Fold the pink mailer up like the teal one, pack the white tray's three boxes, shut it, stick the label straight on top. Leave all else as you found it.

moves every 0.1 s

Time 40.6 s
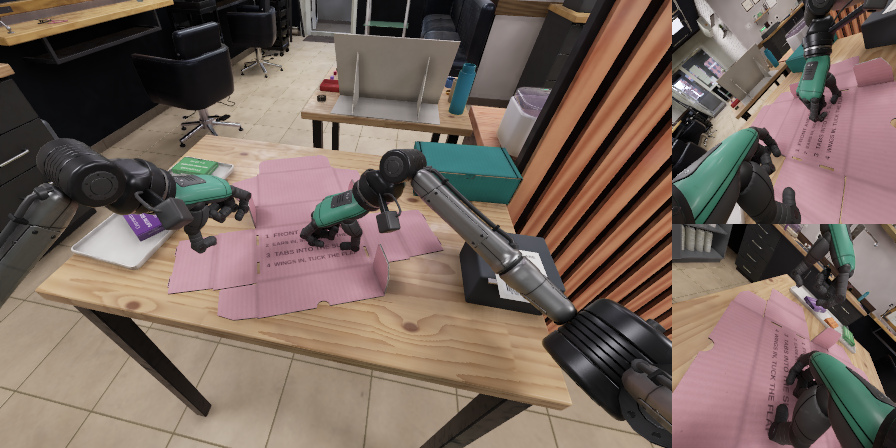C544 R500608347499600501401499511017t516524604i517569605m507544573r491541564l478539558e577580285 L456588337504600508448509415029t516484607i516423608m506456574r491460566l479461559e399580251 E494534

L500502504
hold
hold
hold
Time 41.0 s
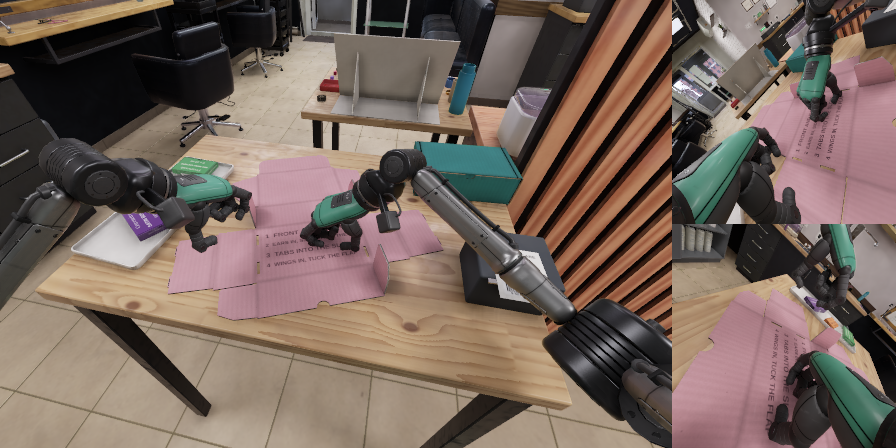C544 R500608347499600501401499511017t516524604i517569605m507544573r491541564l478539558e577580285 L456589338504600508448509415029t516484607i516423608m506456574r491460566l479461559e399580251 E494534

L497501480
L495504460
L495515456
L496526465
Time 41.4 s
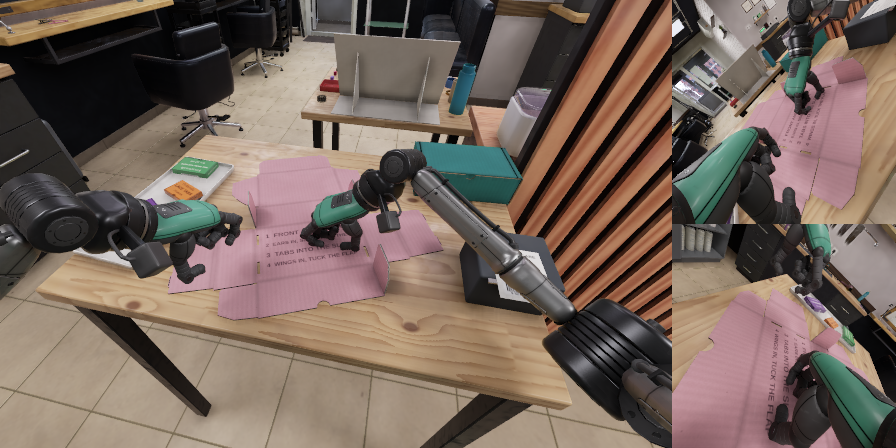C544 R500608347499600501401499511017t516524604i517569605m507544573r491541564l478539558e577580286 L455592323505600508449509415029t516484607i516423608m506456574r491460566l479461559e394580240 E494534

L498533481
L499534494
L500530501
L500523502
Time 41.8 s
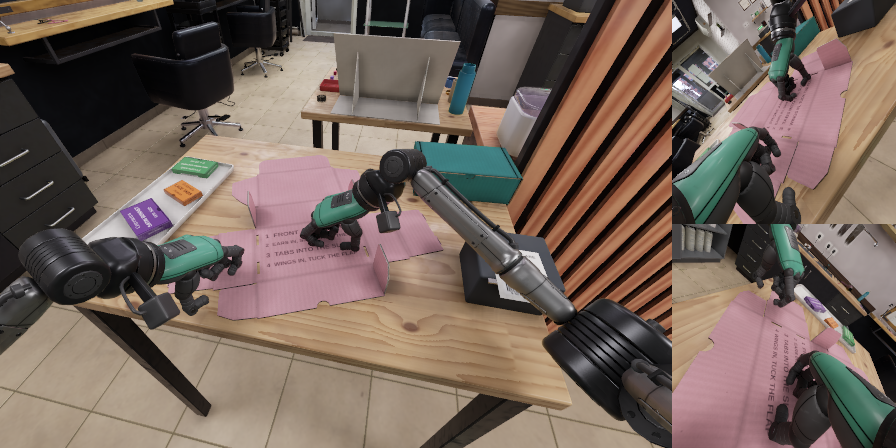C544 R500608347499600501401499511017t516524604i517569605m507544573r491541564l478539558e577580285 L454605320505600507448509415029t516484607i516423608m506456574r491460566l479461559e392582230 E494534

L502515502
L503510502
L506505503
L508502503
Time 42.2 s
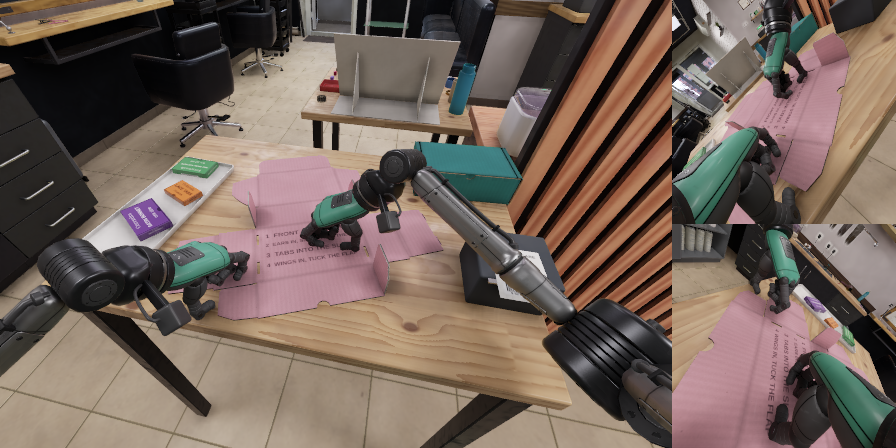C544 R500608347499600501401499511017t516524604i517569605m507544573r491541564l478539558e577580286 L456608320505600508448509415029t515484607i516423608m506456574r491460566l479461559e393583230 E494534

L508502503t501500500
L506502503
hold
hold
L503499502t503498500
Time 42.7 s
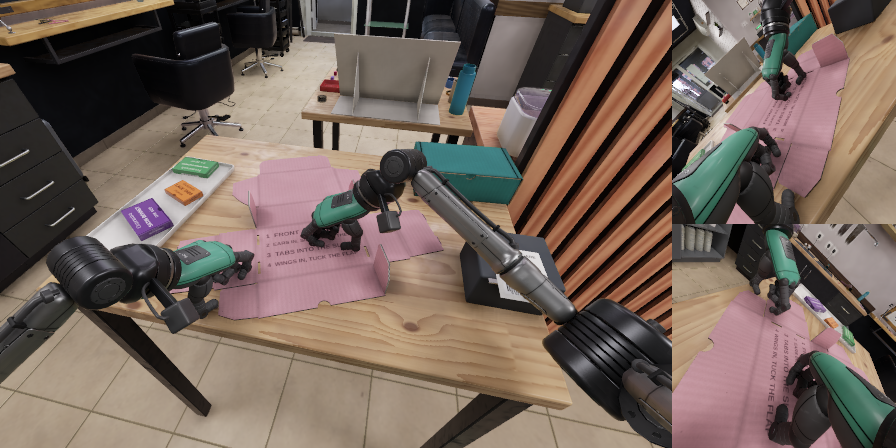C544 R500608347499600501401499511017t516524604i517569605m507544573r491541564l478539558e577580286 L457608321504600507448508415030t514485607i516423608m506456574r491460566l479461559e395584231 E494534

L503494502t504498500
L505487503t504498499
L507482503t504497498
L511479505
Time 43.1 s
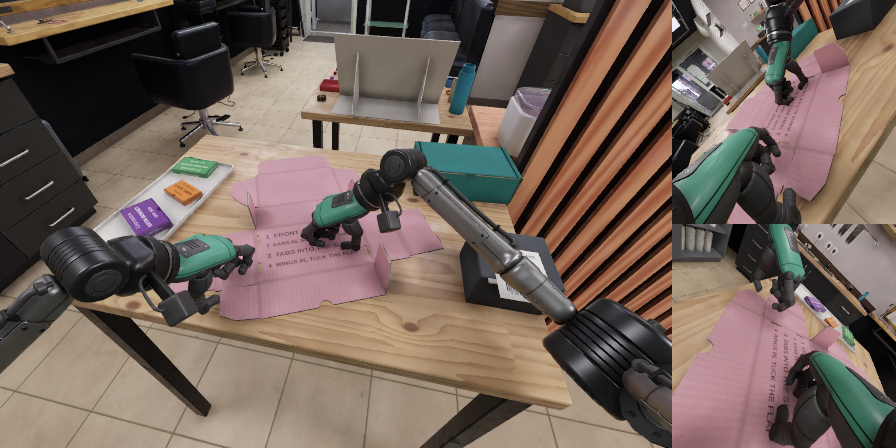C544 R500608347499600501401499511017t516524604i517568605m507544573r491541564l478539558e577580285 L459603321505600508448509415029t517483607i516423608m506456574r491460566l479461559e395584234 E494534

L514478506t500499500
L519480506t498501501
L522485506
L522490507t499501500
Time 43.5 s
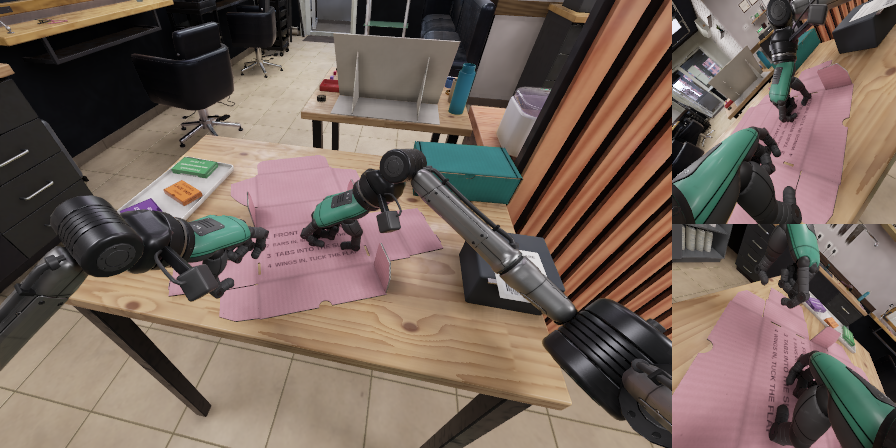C544 R500608347499600501401499511017t516524604i517569605m507544573r491541564l478539558e577580285 L466595323504600508448509415029t516483607i516423608m506456574r491460566l479461559e399585242 E494534

L521495507
L522503507
L523511507
L523516507
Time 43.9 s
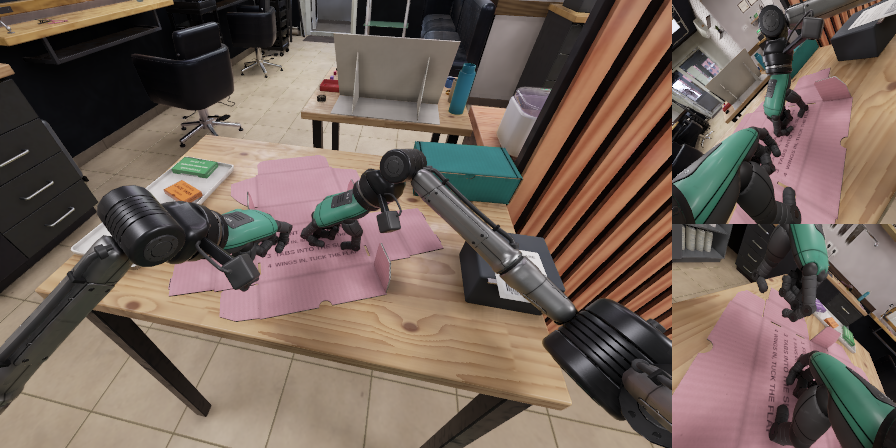C544 R500608347499600501401499511017t516524604i517569605m507544573r491541564l478539558e577580285 L475595325504600507448508415029t516483607i516423608m506456574r491460566l479461559e406587249 E494534

L522518507
L518519506
L513519505
L509518503
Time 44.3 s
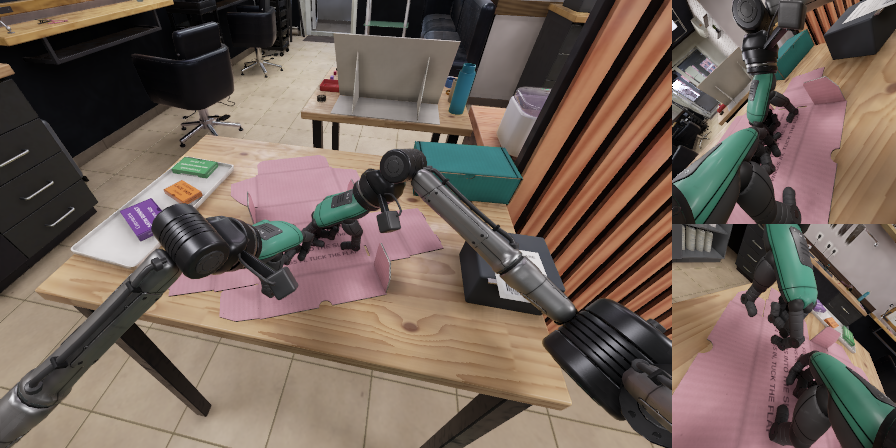C544 R500608347499600501401499511017t516524604i517569605m507544573r491541564l478539558e577580285 L483603327504600508448509415029t516483607i516423608m506456574r491460566l479461559e411590250 E494534

L505515502
L502509502
L500502502
L498493501
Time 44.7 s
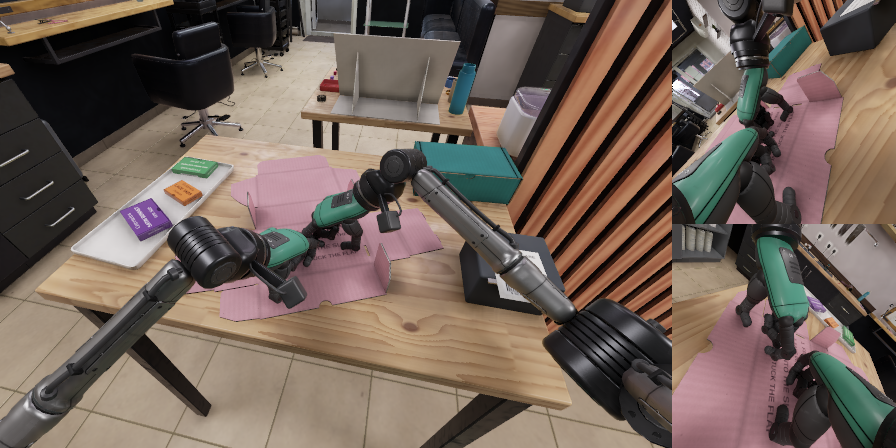C544 R500608347499600501401499511017t516524604i517569605m507544573r491541564l478539558e577580285 L485606327504600508448509415029t516483607i516423608m506456574r491460566l479461559e412591249 E494534

L494484500
L488479499
L483478498
L478482497
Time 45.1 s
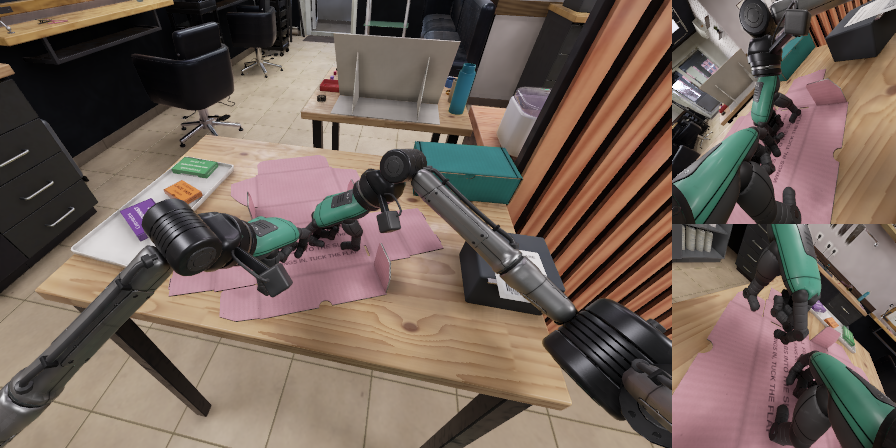C544 R500608347499600501401499511017t516524604i517569605m507544573r491541564l478539558e577580285 L480598326504600508449509415029t516483607i516423608m506456574r491460566l479461559e409589250 E494534

L476484496
L477481496
L481477497
L489484499
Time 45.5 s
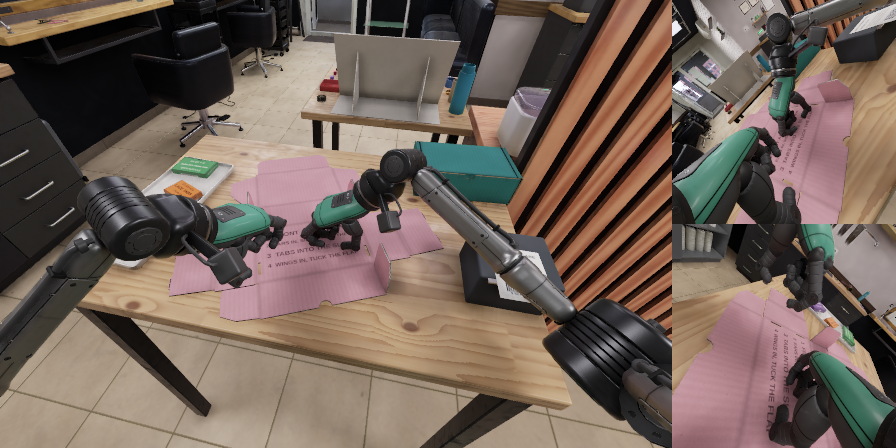C544 R500608347499600501401499511017t516524604i517569605m507544573r491541564l478539558e577580285 L472590324504600508448509415029t516483607i516423608m506456574r491460566l479461559e403585249 E494534

hold
hold
hold
L489501500
